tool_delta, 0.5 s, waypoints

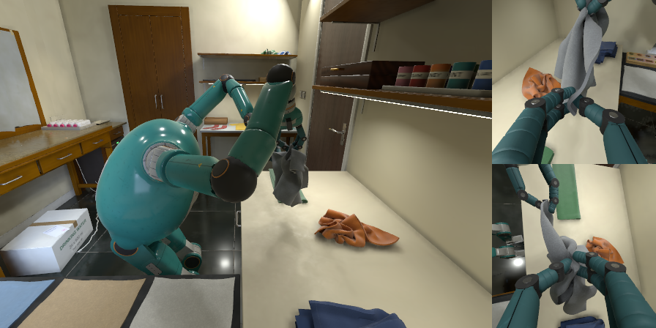R 151 206 701, 26 89 38, 96 -27 -4, 0, tips 0 -11 144, 12 6 146, -12 7 144. L 117 297 840, 38 51 -77, -91 8 -40, 0, tips 0 5 146, 12 -5 147, -12 -3 146. Base. Camera 1347, 0 36 93, 100 -1 0

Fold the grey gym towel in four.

R497495502501503503501t500526484i500480489m500483492 L522492472505481512500t500470480i500525485m500520488
